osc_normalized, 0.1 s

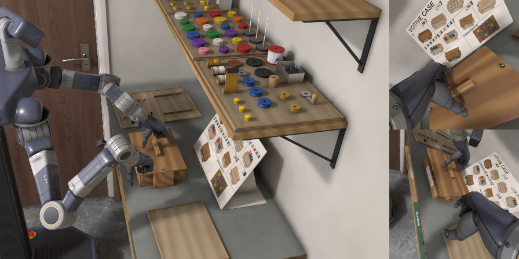R 423 -300 972, 0 0 -100, 68 74 0, 42, tips 15 8 124, 15 86 126, 7 43 74, -10 40 66, -21 39 60. L 535 -69 942, 4 2 -100, -100 -3 -4, 70, tips 15 11 123, 17 -105 124, 6 -45 78, -10 -40 66, -21 -39 60. Base. Camera 269 -1533 2026, 23 80 -56, 97 -24 5

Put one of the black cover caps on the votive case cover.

[0.000, 0.000, 0.000, 0.000, 0.000, 0.000, 0.12, 0.000, 0.000, 0.000, 0.000, 0.000, 0.000, 0.000, 0.000, 0.000, 0.000, 0.000, 0.000, 0.000, 0.000, 0.000, 0.000, 0.000, 0.000, 0.000, 0.000, 0.000, -0.50, 0.000, 0.000, 0.000, 0.000, 0.000, 0.000, 0.001, 0.000, -0.006, 0.000, 0.000, 0.000, 0.000, 0.000, 0.000, 0.000, 0.000, 0.000]
